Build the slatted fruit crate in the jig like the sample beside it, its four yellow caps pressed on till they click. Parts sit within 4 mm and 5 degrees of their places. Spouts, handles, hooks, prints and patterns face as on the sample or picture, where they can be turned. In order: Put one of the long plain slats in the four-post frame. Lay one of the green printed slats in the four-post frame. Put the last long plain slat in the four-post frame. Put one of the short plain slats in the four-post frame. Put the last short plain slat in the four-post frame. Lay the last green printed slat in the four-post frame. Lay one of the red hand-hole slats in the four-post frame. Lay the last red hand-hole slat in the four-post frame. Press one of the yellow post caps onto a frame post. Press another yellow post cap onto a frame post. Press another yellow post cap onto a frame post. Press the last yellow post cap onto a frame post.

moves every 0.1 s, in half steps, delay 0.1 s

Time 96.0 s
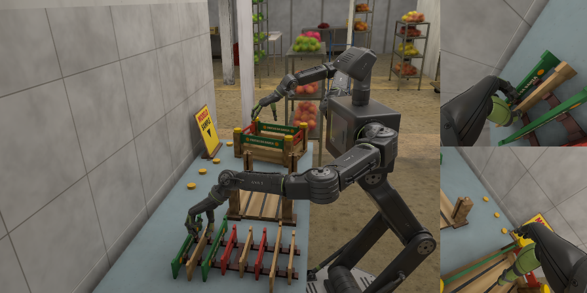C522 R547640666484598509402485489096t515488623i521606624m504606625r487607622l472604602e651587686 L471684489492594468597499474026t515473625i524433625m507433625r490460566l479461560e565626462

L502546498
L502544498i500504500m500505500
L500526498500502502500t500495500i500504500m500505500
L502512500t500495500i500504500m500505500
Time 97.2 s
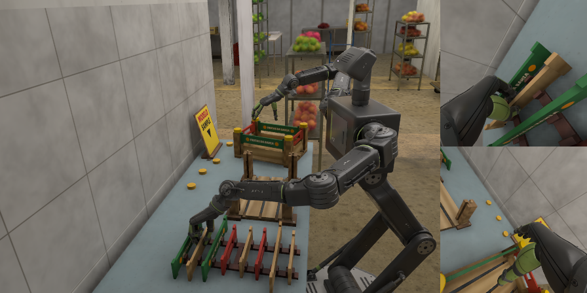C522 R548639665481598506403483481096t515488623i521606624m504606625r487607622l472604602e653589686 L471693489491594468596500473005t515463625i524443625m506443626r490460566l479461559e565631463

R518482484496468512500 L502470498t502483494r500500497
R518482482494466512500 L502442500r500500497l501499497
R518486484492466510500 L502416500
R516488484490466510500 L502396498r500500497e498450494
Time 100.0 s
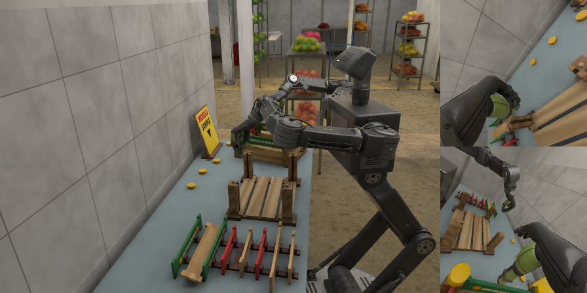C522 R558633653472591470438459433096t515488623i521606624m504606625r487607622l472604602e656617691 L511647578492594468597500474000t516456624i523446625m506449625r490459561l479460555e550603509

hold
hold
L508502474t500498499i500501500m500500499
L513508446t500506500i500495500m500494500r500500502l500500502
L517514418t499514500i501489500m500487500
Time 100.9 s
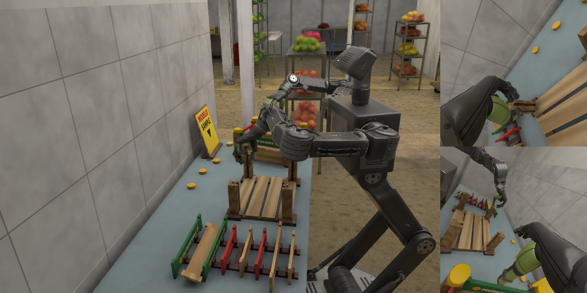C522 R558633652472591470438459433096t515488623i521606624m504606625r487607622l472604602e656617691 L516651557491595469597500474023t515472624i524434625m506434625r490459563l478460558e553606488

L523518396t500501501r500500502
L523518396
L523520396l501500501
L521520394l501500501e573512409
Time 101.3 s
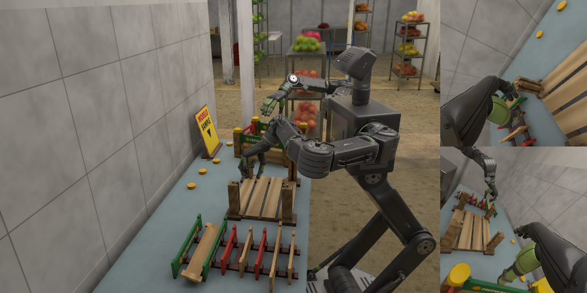C522 R558633653472591470438459433096t515488623i521606624m504606625r487607622l472604602e656617691 L521656534491595469597500474026t515474624i524433625m506432625r490459566l478461559e563610466

L521520394e581510417
L523518396e589518421
L523520396e597516429
L521520396
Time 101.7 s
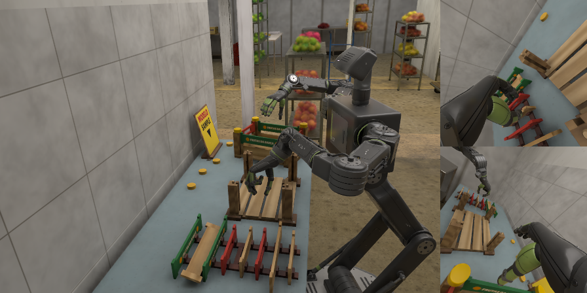C522 R558633653472591470438459433096t515488623i521606624m504606625r487607622l472604602e656617691 L525660511492595468597500474026t515474625i524433625m506432625r490459566l479461560e581614447

L521518398
L521520398
L519524398
L517538410
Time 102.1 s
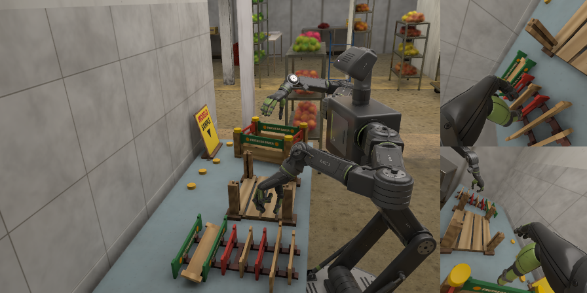C522 R558633653472591470438459433096t515488623i521606624m504606625r487607622l472604602e656617691 L530665488492595468597500474026t515474625i524433625m506432625r490459566l479461560e604617435

L513554430
L507560458
L502558480
L500544494
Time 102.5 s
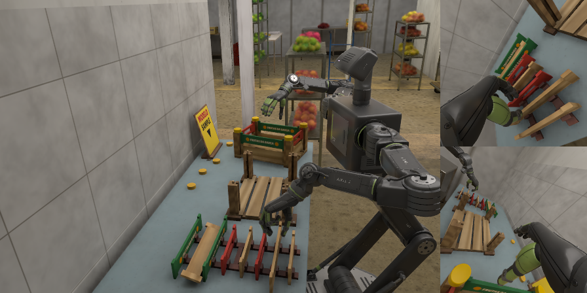C522 R558633652472591470438459433096t515488623i521606624m504606625r487607622l472604602e656617691 L534676472492594468597499474026t515474625i524433625m506432625r490459566l479461560e619620432

L498526498500500502500
L498512500
L500506500
hold
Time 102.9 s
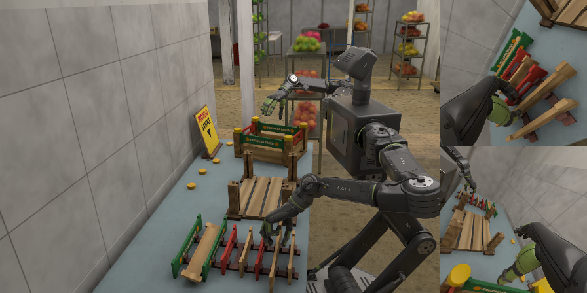C522 R558633653472591470438459433096t515488623i521606624m504606625r487607622l472604602e656617691 L534683471491594468596500474026t515474625i524433625m506432625r490459566l479461560e619621432

hold
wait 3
L498500502
L496500502
hold
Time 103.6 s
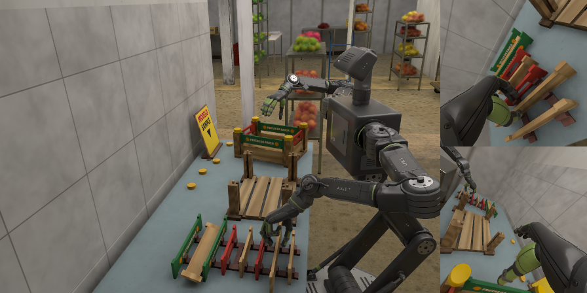C522 R558633653472591470438459433096t515488623i521606624m504606625r487607622l472604602e656617691 L534683472491594468596500474026t515474625i524433625m506432625r490459566l479461560e619621432

hold
hold
L500522500t500494500i500503501m500504501
L500544500500500498500
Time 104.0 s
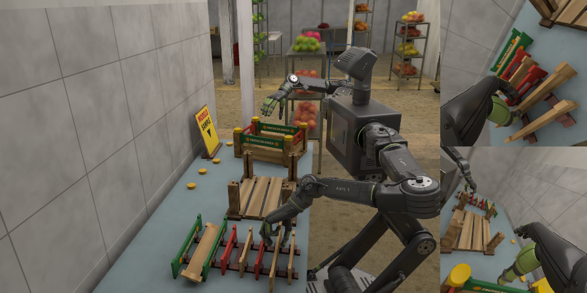C522 R558633653472591470438459433096t515488623i521606624m504606625r487607622l472604602e656617691 L533684472491594468597500474026t515474625i524433625m506432625r490459566l479461560e618621432

L500542500t500494500i500504500m500505500
L498526498t500494500i500507500m500506500
L498512500t500495500m500506500
Lt500495500i500506500m500505500
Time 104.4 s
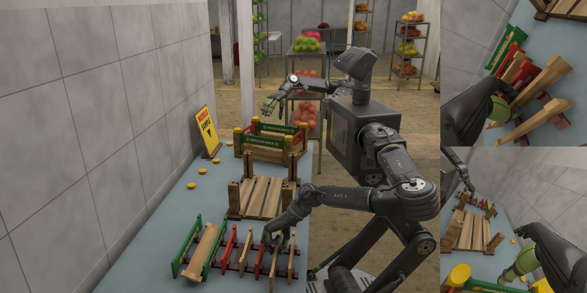C522 R558633652472591470438459433096t515488623i521606624m504606625r487607622l472604602e656617691 L533692472492594468596499474012t515466625i524439626m506439626r490459566l479461560e616623433

Lt500494500i500507500m500506500
Lt500498500i500507500m500506500
Lt500495499i500503499m500502499
Lt501488495i499504497m500503497r500500498l500500498
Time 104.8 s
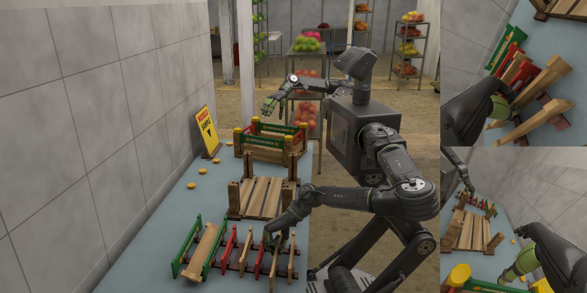C522 R558633653472591470438459433096t515488623i521606624m504606625r487607622l472604602e656617691 L533692472492594468596499474006t515465626i524445627m506444627r490459566l479461560e616623433

L500496498t502481493i498506496m500505496r500500497
L500474498t502482493i498508496m499507496l501500497
L500446500i498510497m499508496r500500497
L502418502r500500497l501499498
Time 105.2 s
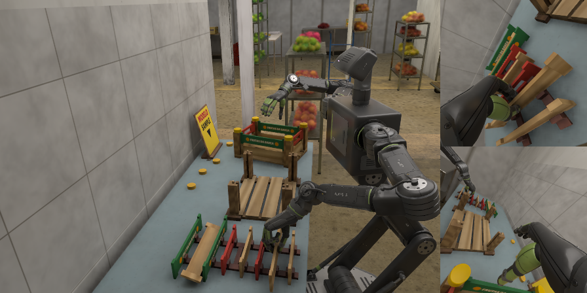C522 R558633652472591470438459433096t515488623i521606624m504606625r487607622l472604602e656617691 L533688472492594468597499474004t515462624i524443626m506443625r490459563l479461557e617623432

L502398500l500500498
L502390500500502500500r500500497l500500498
L500390502
L498394514r500499497l500499498
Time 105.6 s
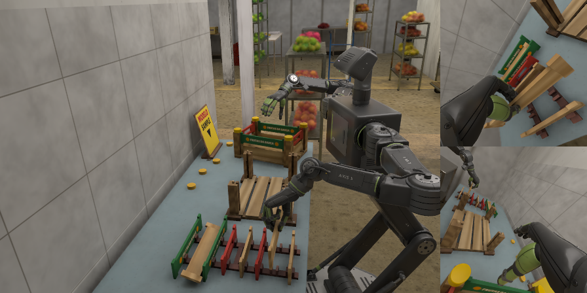C522 R558633653472591470438459433096t515488623i521606624m504606625r487607622l472604602e656617691 L533666472491594468596500473004t515462624i524444626m506443625r490460560l479460555e620619432

L494402532e462472507
L487424558e436464513
L481450584r500499498l500499498
L477476600
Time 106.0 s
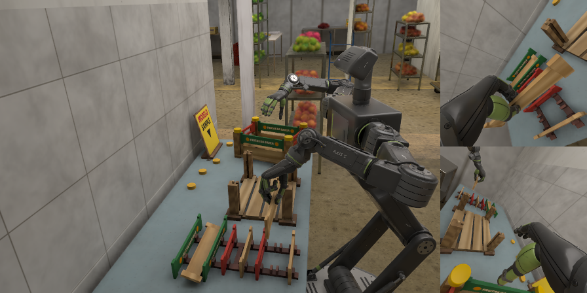C522 R558633652472591470438459433096t515488623i521606624m504606625r487607622l472604602e656617691 L531646484492595468596500473004t515462624i524444626m506443625r490459558l479459553e607612435

L477492604
L477500606r499499499
L477502606e397476565
L479502606e405476571
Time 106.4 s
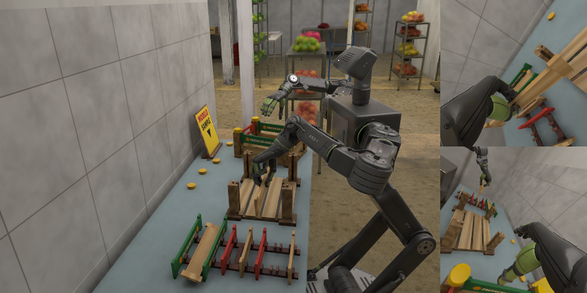C522 R558633653472591470438459433096t515488623i521606624m504606625r487607622l472604602e656617691 L526645505492594468596500473004t515462624i524444626m506443625r490458556l478459551e589608442

L479500604e411482579
L479500604e417486587
L479502606e425486593
L479502604e435486595
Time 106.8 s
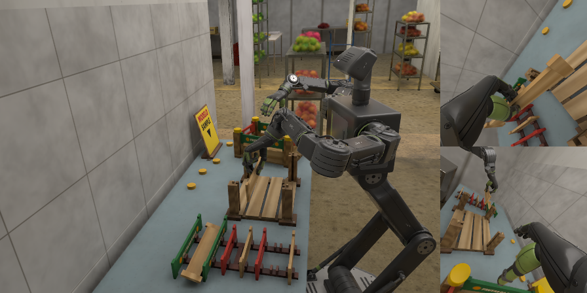C522 R558633653472591470438459433096t515488623i521606624m504606625r487607622l472604602e656617691 L521646529492594468596500474004t515462624i524444626m506443625r490457556l478459551e569604460

L481500604
L481500604
L481500604
L481498600
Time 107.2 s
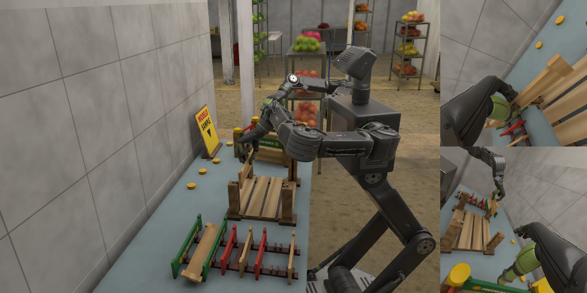C522 R558634653472591470438459433096t515488623i521606624m504606625r487607622l472604602e656617691 L516647553492594468596499474004t515462624i524444626m506443625r490457556l478458551e556602482

L483498594e479494598
L485500580e487496586
L489498564t503484494i497510496m500508497e493498570
L493498544e497498550
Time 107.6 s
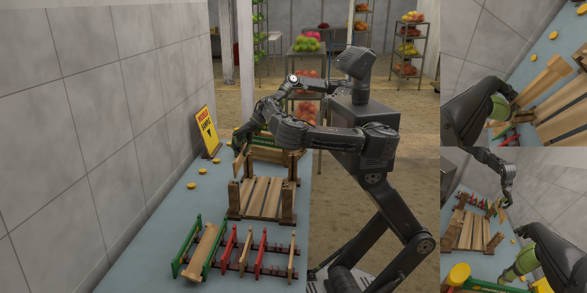C522 R557634653472591470438459433096t515488623i521606624m504606625r487607622l472604602e656617691 L512647573492594468596499474004t515462624i524444626m506443625r490457556l478458551e550601502

L496498526
L498498512
L500498504
hold
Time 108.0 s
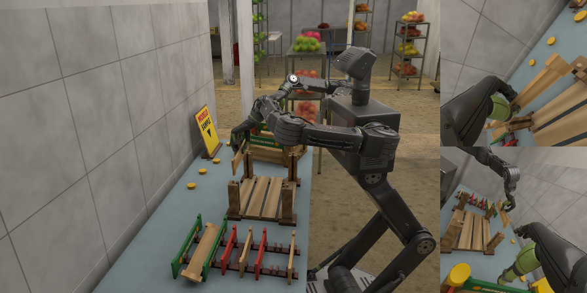C522 R558633653472591470438459433096t515488623i521606624m504606625r487607622l472604602e656617691 L511647579491594468596500473004t515463624i523444626m507444625r490457556l478459551e550601510

hold
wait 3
L504498496
hold
L504496496
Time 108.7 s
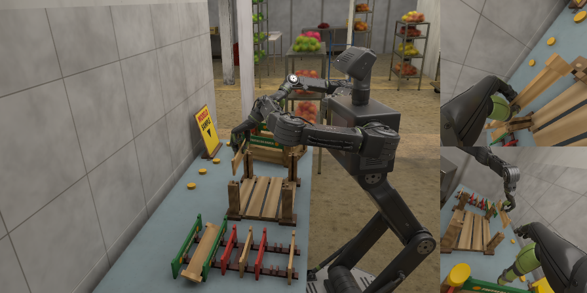C522 R558633653472591470438459433096t515488623i521606624m504606625r487607622l472604602e656617691 L511647579491594468596500473004t515463624i523444626m507444625r490457556l478458551e550601510

hold
hold
L502504500496498506500
L502510502494498510500
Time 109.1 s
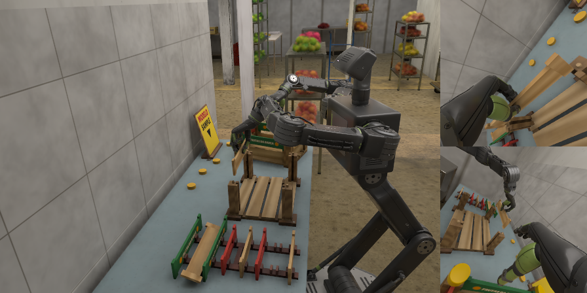C522 R558633653472591470438459433096t515488623i521606624m504606625r487607622l472604602e656617691 L511647578491594468596501474004t515463624i523444626m507444626r490457556l478458551e550601510

L502516502494500508500
L502518500494500504500
L502516498
L502512498
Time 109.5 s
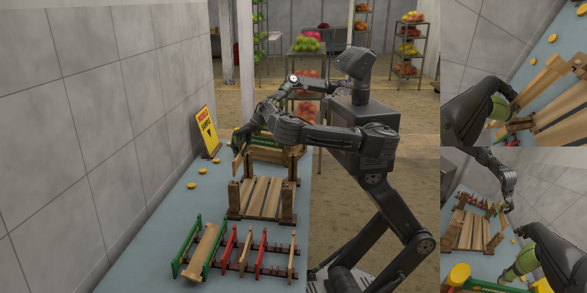C522 R558634653472591470438459433096t515488623i521606624m504606625r487607622l472604602e656617691 L511651579486592464596504474004t515463624i523444626m507444626r490457556l478458551e550602512

L500510498500498500500
L498508500
L500510500500498500500
L504512500
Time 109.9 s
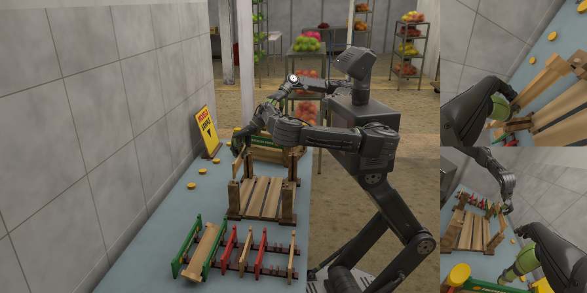C522 R558633653472591470438459433096t515488623i521606624m504606625r487607622l472604602e656617691 L511653579487592463597504475004t515463624i523444626m507444626r490457556l478458551e550604513

L506510500
L504506500504500500500
L502504500506502500500
L500504498504504498500
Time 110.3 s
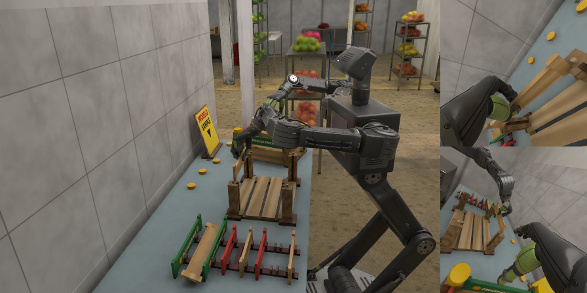C522 R558633653472591470438459433096t515488623i521606624m504606625r487607622l472604602e656617691 L511656580487593465597504475004t515463624i523444626m507444626r490457556l478458551e549605513

L500504498504502498500
L502504496504498498500
L502504496504498500500
L502504496504500500500
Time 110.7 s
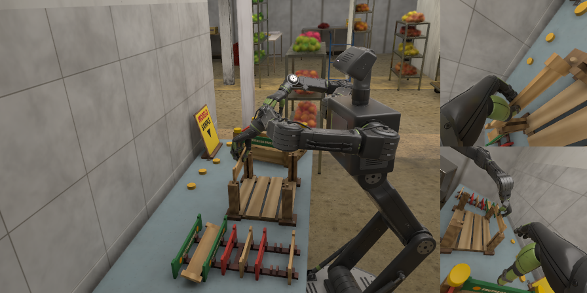C522 R557633653472591470438459433096t515488623i521606624m504606625r487607622l472604602e656617691 L511657579488594467597504475004t515463624i523444626m507444626r490457556l478458551e549607512

L502502496
hold
hold
L504510496500498502500
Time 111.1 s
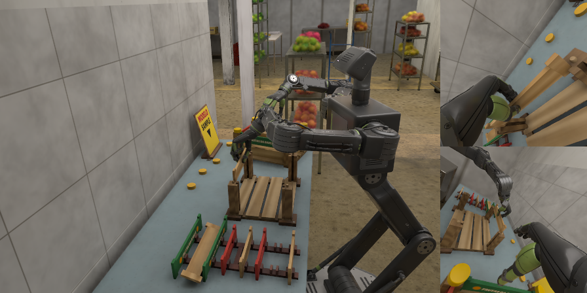C522 R558633653472591470438459433096t515488623i521606624m504606625r487607622l472604602e656617691 L511658579488594469597504475004t515463624i523444626m507444626r490457556l478458551e549607510

L504524494498496504500
L504538496
L502550498e498522506
L502564496e498526504
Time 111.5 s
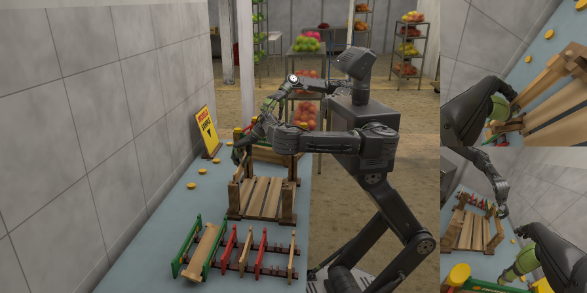C522 R557634653472591470438459433096t515488623i521606624m504606625r487607622l472604602e656617691 L511666579487594468597505476004t515463624i523444626m507443626r490457556l478458551e548611511

L502572496
L502570498
L502562498e500548508
L502546498e502552500
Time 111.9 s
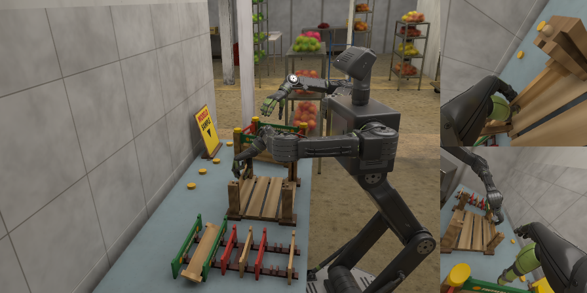C522 R558634653472591470438459433096t515488623i521606624m504606625r487607622l472604602e656617691 L511680579487594467597505476004t515463624i523444626m507443626r490457556l478458551e548618512

L502530496
L500514496
hold
L502498498
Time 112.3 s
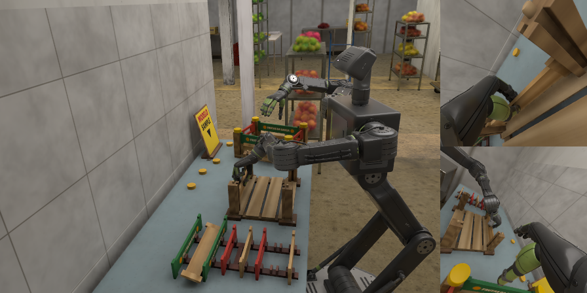C522 R557634653472591470438459433096t515488623i521606624m504606625r487607622l472604602e656617691 L511686579487594468597505476004t515463624i523444626m507444626r490457556l478458551e548625512

hold
Lt503488496i499507497m499506497
L502496498t501496499i500502499m500502499
Lt500501500i500499500m500499500
L502496498t500503500i500497500m500497500
L502492498t500505500i500495500m500495500
L502470498t500511499i499488499m500489499r500500503l500501502
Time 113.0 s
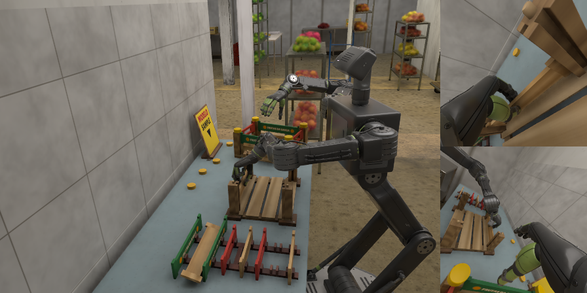C522 R558633653472591470438459433096t515488623i521606624m504606625r487607622l472604602e656617691 L511686579487594468597505476009t515465625i524442626m507441626r490457556l478458551e548625512

L502444498t500508500i500491500m500492500r500501504l501502505
L502418498r500502507l500501504
L502400498r500501504
L500392492r500499503l500500502e502438492
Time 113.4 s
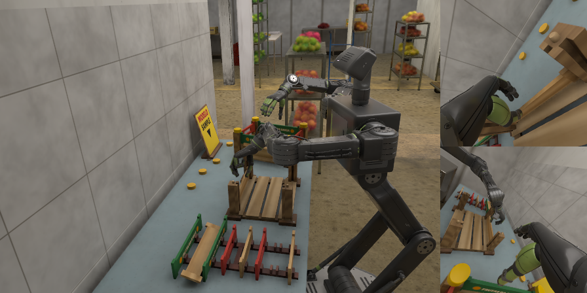C522 R557633653472591470438459433096t515488623i521606624m504606625r487607622l472604602e656617691 L511672579487594468597505476027t515474624i524432626m507432626r490459562l478460555e548620511

L498398480r500500502
L489422452500502498500r500500502
L479450420l501500502
L471476400r500500502
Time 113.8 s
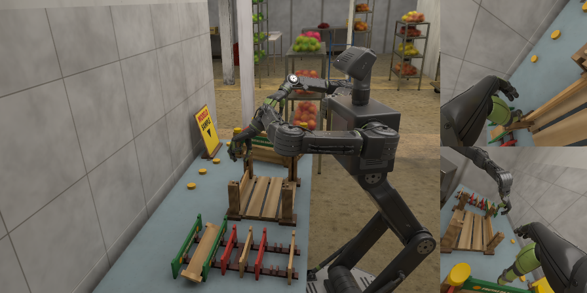C522 R558634653472591470438459433096t515488623i521606624m504606625r487607622l472604602e656617691 L509653571487594468597505476027t515474625i524432626m507432626r490459564l478460557e549609506

L469494394500500498500e519496410
L469500396r500501501
L471498398500502498500l500501501
L471498398
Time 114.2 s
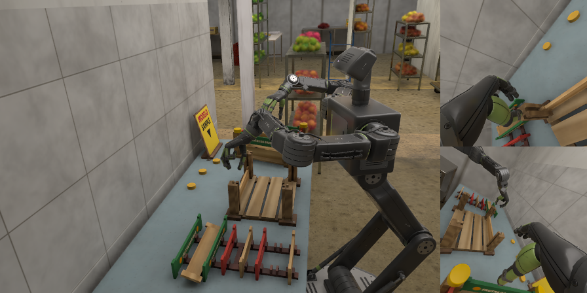C522 R557633653472591470438459433096t515488623i521606624m504606625r487607622l472604602e656617691 L502652548488594468597503475027t515474625i524432626m507432626r490459566l479460559e553608486

L469500396500500498500
L469498396500500498500e537506433
L469498396e539500439
L469498396500502500500
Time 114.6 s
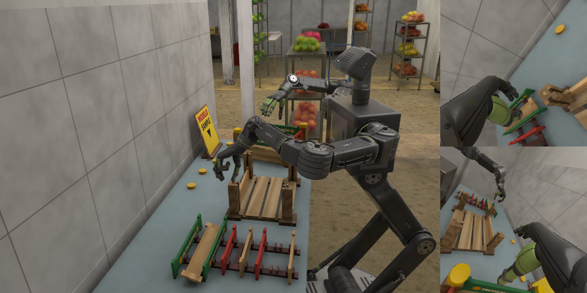C522 R557633653472591470438459433096t515488623i521606624m504606625r487607622l472604602e656617691 L495652525490594468597502475027t515474625i524432626m507432626r490460566l478461560e561610469

L471502396500502498500
L471510398
L471524400
L473546410500500500500e524520472
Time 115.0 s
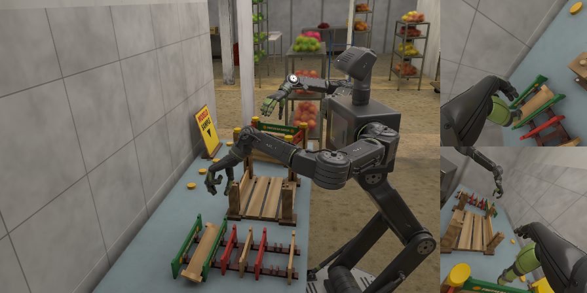C522 R558633653472591470438459433096t515488623i521606624m504606625r487607622l472604602e656617691 L487655500491594468596500474027t515474625i524432626m507432626r490460566l478461560e571614456

L477564426
L485580446500500500500
L490586466
L496578484
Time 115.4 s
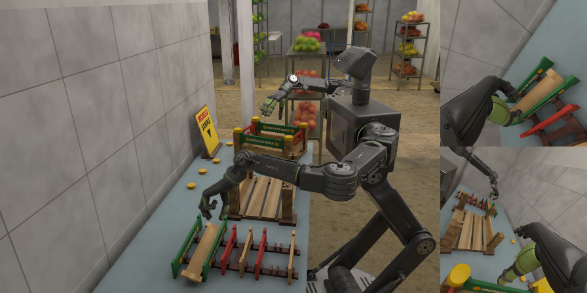C522 R558633653472591470438459433096t515488623i521606624m504606625r487607622l472604602e656617691 L484669488492594468596500474027t515474625i524432626m507432626r490460566l478461560e574618453

L500566494
L502544498
L502526500
L502512500
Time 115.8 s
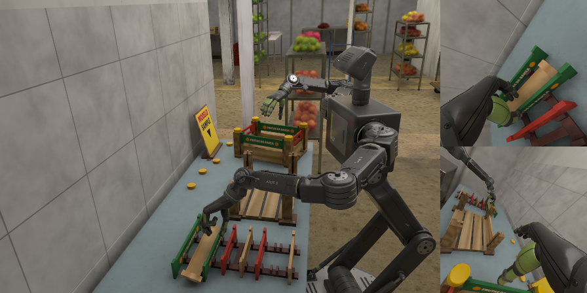C522 R557633653472591470438459433096t515488623i521606624m504606625r487607622l472604602e656617691 L483683487491594468596500473027t515474625i524432626m507432626r490460566l478461560e574626453

L502506498
L500500498
hold
hold
hold
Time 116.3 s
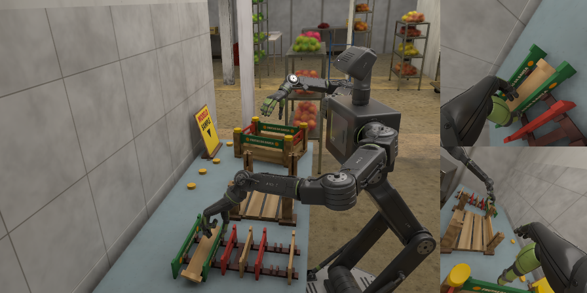C522 R558633653472591470438459433096t515488623i521606624m504606625r487607622l472604602e656617691 L483684487491594468596500473027t515474625i524432626m507432626r490460566l478461560e574626453

hold
L502520500t500494500i500506500m500506500e498502502
L500542502
L500540502i500506500m500506500
L502526500t500495500i500506500m500506500
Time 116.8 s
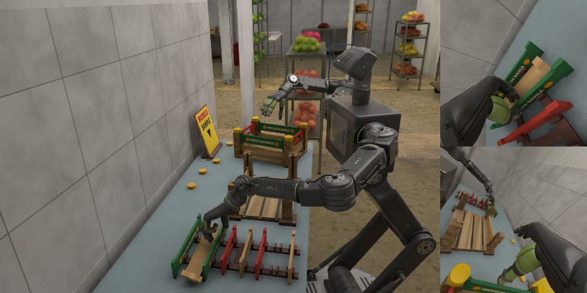C522 R558633653472591470438459433096t515488623i521606624m504606625r487607622l472604602e656617691 L483690487491594468596500473017t515469625i524437626m507437626r490460566l478461560e573627454

L502512498t500495500i500506500m500506500
Lt500495500i500506500m500506500
Lt500495500i500507500m500506500
Lt500499499i500504499m500502499
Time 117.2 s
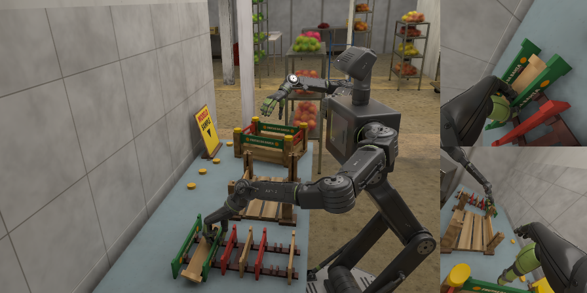C522 R558633653472591470438459433096t515488623i521606624m504606625r487607622l472604602e656617691 L483692487491594468596500473007t515465625i524443626m507443626r490460566l478461560e573629454

Lt501493497i499504498m499504497r500500499l501500499
Lt501486495i498505497m499506496r500500497l501500497
L502500500t502481494i498507497m499507497
Lt502483494r500500497
